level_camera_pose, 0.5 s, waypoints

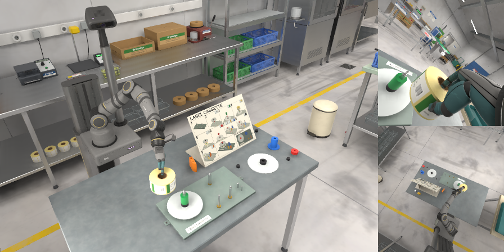R -158 872 952, 2 95 -30, 9 -30 -95, 21, tips 12 15 104, 12 60 105, 5 38 53. Base. Camera 1062, -2 55 83, 100 4 0
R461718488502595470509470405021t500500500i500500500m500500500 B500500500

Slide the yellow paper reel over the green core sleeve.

R480718483511595472538470412006t504537486i507465484
